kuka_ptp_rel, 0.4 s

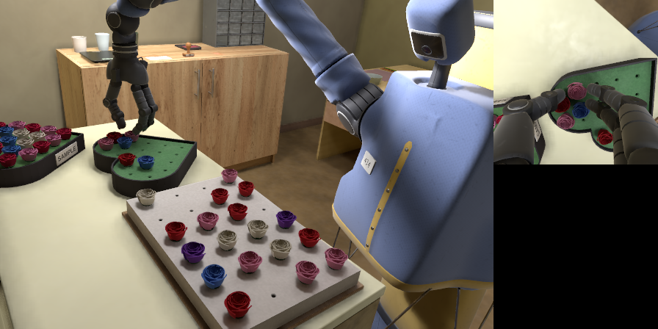R joints 144 34 -136 101 -72 40 5, 745 -290 869, -1 1 -100, -78 63 2, 37, tips 0 -30 177, 15 29 178, -15 29 178. Torso joints 305. Base. Camera 750 730 1256, -28 -85 -44, -96 28 8

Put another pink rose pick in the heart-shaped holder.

PTP_REL {A1 1.50, A2 -3.53, A3 3.47, A4 0.41, A5 -1.14, A6 3.50, A7 3.12}
GRIP(36.9)
SET_torso({t1 -0.8})
